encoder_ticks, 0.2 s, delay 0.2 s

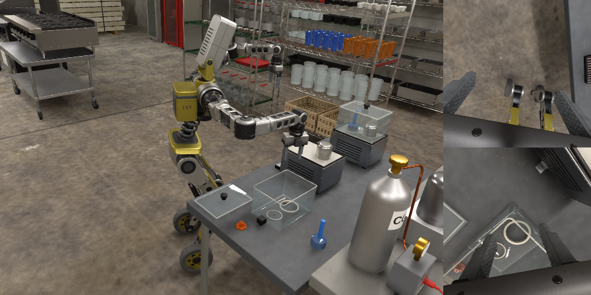R joints 107 83 -106 105 -88 90 -65, 379 -424 222, 0 0 -100, 100 -5 0, 60. L joints 120 33 -107 73 114 -97 38, 513 206 380, 0 0 -100, 0 -100 0, 110. Torso joints 366. Base. Camera -296 -1702 998, 22 86 -47, 97 -23 4
3263,2990,839,3246,1051,3071,1307,60,3411,2423,833,2883,3341,941,2484,110,366,0,0,2048

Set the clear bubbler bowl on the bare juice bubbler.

3241,3044,848,3168,1030,3065,1382,60,3411,2423,833,2883,3341,941,2484,110,366,0,0,2048
